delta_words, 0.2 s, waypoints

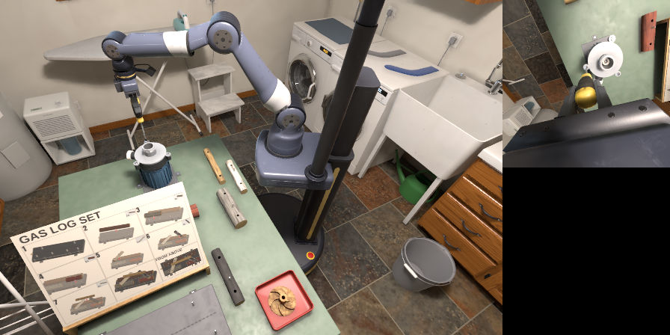R -400 598 837, 0 100 0, 43 0 -90, 31. Base. Camera 1724, 3 74 68, 100 -5 0

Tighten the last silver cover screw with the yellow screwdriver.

R left 1 down 2 near 2 cw 30 close 10 B500500500
